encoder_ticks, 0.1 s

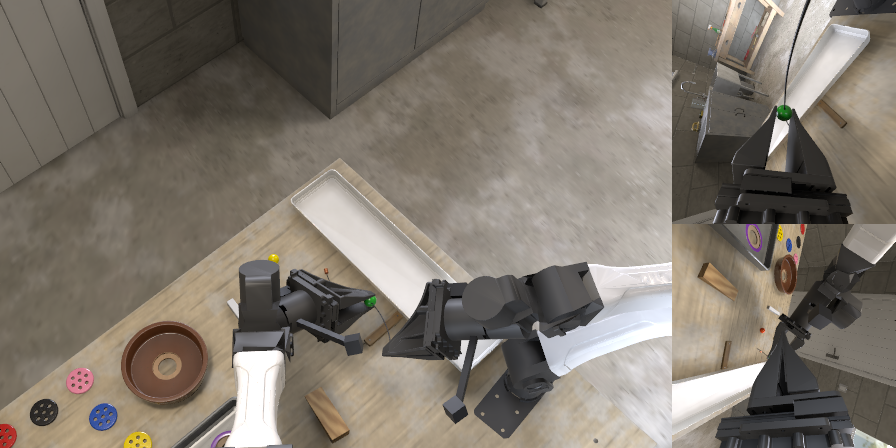R joints 52 -59 140 41 109 96, 218 -118 212, 75 44 -50, 38 34 86, 0. L joints 46 33 89 6 41 82, 310 -180 148, -18 -90 -40, -31 44 -84, 19. Camera 5 257 1281, 33 -39 -86, -75 -66 1
2644,1378,3638,2513,3290,3135,0,2567,2422,3066,2114,2509,2982,19

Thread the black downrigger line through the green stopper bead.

2665,1419,3557,2555,3317,3166,0,2559,2466,3001,2185,2498,3034,9
